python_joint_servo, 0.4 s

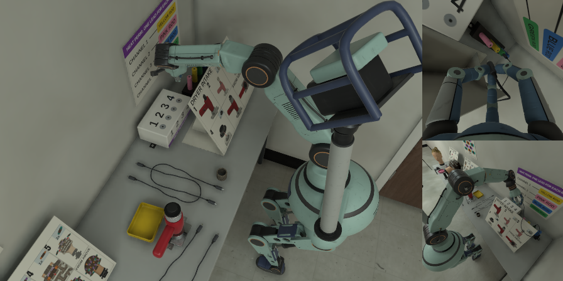R joints 1 30 70 -41 67 91, 599 -166 241, 11 -61 -78, 20 -76 62, 6, tips 0 -14 143, 12 6 145, -6 2 144. Torso joints 200. Base. Camera 53 814 1276, 23 -54 -81, -92 -39 0
arm.servo_j([0.022, 0.530, 1.219, -0.721, 1.174, 1.587])
arm.gripper.move(0.006)
arm.move_thumb(0.000, -0.014, 0.143)
arm.move_index(0.012, 0.006, 0.145)
arm.move_middle(-0.006, 0.002, 0.144)
torso.move(0.200)
base.move(0.000, 0.000, 0.000)

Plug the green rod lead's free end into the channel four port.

arm.servo_j([-0.026, 0.664, 1.199, -0.686, 1.179, 1.764])
arm.gripper.move(0.000)
arm.move_thumb(0.000, -0.006, 0.139)
arm.move_index(-0.008, -0.006, 0.132)
arm.move_middle(0.011, 0.000, 0.135)
